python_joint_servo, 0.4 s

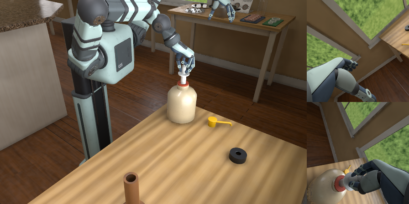R joints 149 24 67 116 63 -12 -9, 450 -61 231, 1 -3 -100, 98 22 0, 9, tips 13 25 104, 20 47 105, 5 48 106, -8 36 47. L joints 164 29 45 85 68 -34 -41, 506 245 366, 0 0 -100, -100 0 0, 81, tips 13 10 103, 18 -89 104, 3 -89 105, -11 -90 102. Torso joints 679. Base. Camera 717 -918 641, -36 76 -54, 90 43 0
right.servo_j([2.600, 0.411, 1.178, 2.030, 1.098, -0.214, -0.158])
right.gripper.move(0.009)
right.move_thumb(0.013, 0.025, 0.104)
right.move_index(0.020, 0.047, 0.105)
right.move_middle(0.005, 0.048, 0.106)
right.move_ring(-0.008, 0.036, 0.047)
left.servo_j([2.861, 0.514, 0.780, 1.476, 1.187, -0.588, -0.716])
left.gripper.move(0.081)
left.move_thumb(0.013, 0.010, 0.103)
left.move_index(0.018, -0.089, 0.104)
left.move_middle(0.003, -0.089, 0.105)
left.move_ring(-0.011, -0.090, 0.102)
torso.move(0.679)
base.move(0.000, 0.000, 0.000)

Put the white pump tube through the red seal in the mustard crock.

right.servo_j([2.535, 0.406, 1.147, 2.107, 1.064, -0.099, -0.098])
right.gripper.move(0.000)
right.move_thumb(0.013, 0.037, 0.101)
right.move_index(0.019, 0.041, 0.103)
right.move_middle(0.004, 0.041, 0.102)
left.servo_j([2.861, 0.515, 0.780, 1.479, 1.187, -0.586, -0.715])
